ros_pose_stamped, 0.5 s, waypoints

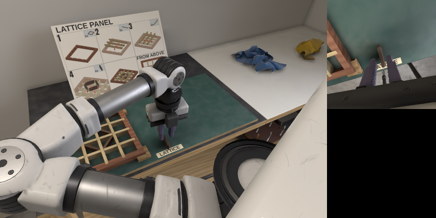R 533 -133 56, 0 0 -100, -44 -90 0, 22. Camera 233 204 567, 51 -55 -67, -72 -69 2
pose: {position: {x: 0.5327, y: -0.1328, z: 0.0561}, orientation: {x: -0.975, y: 0.224, z: -0.001, w: 0.000}}
gripper: {position: 0.0217}

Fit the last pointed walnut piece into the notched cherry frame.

pose: {position: {x: 0.5324, y: -0.1322, z: 0.0300}, orientation: {x: -0.974, y: 0.225, z: 0.000, w: 0.000}}
